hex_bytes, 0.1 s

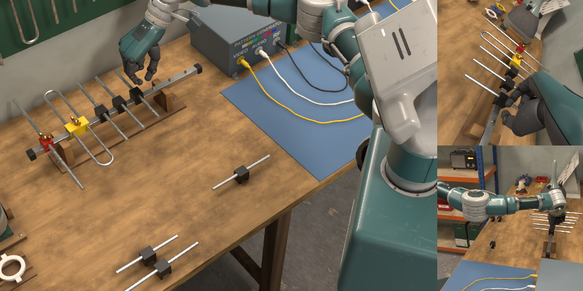R -172 973 1045, -1 100 -1, -81 -1 -59, 0, tips 16 37 122, 17 58 123, 7 44 70, -10 40 63, -21 39 56. Base. Camera 1086, 0 76 65, 100 0 0

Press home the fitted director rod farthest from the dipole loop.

8918497B28017F789CD08800800800800800800800800800800800800800800800800800800
